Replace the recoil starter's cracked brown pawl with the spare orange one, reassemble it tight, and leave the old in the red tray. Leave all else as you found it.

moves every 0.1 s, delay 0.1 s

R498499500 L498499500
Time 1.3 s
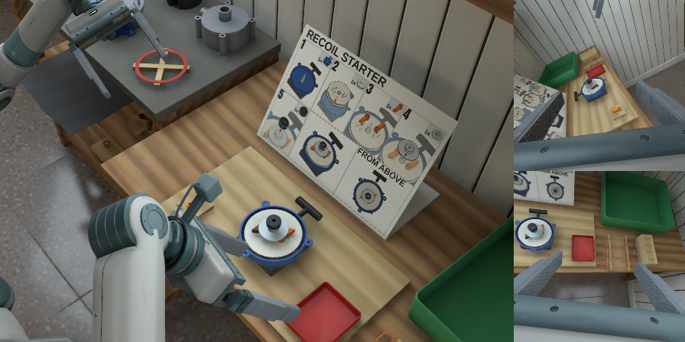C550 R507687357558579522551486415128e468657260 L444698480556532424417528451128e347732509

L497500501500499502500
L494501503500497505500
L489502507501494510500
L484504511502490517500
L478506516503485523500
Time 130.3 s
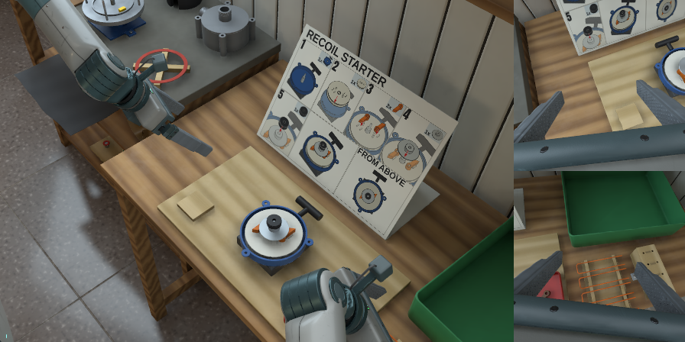C550 R562725356560577521534500406128e511673257 L471725469552581528548500412128e377643505

hold
hold
R498498501
hold
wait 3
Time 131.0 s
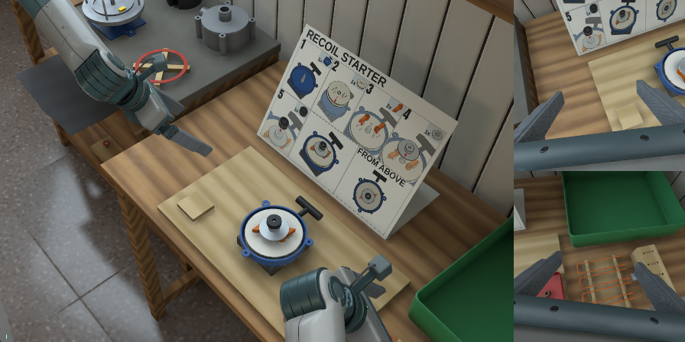C550 R562725356560577521534500406128e512672257 L471725469552581528548500412128e377643505

hold
hold
hold
hold
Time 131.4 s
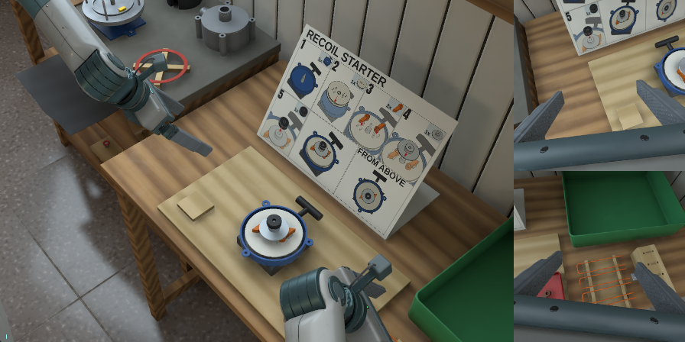C550 R562725356560577521534500406128e512672257 L471725469552581528548500412128e377643505

hold
hold
hold
hold
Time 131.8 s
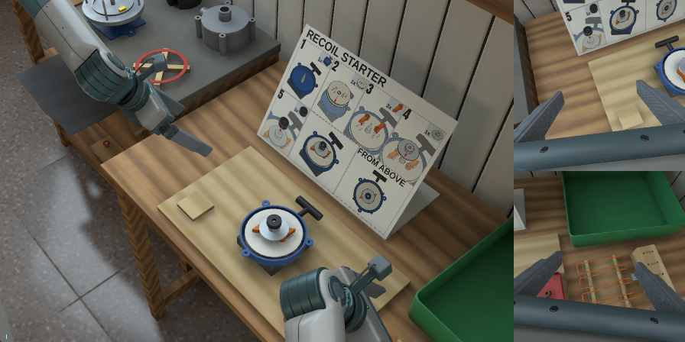C550 R562725356560577521534500406128e512672257 L471725469552581528548500412128e377643505

done
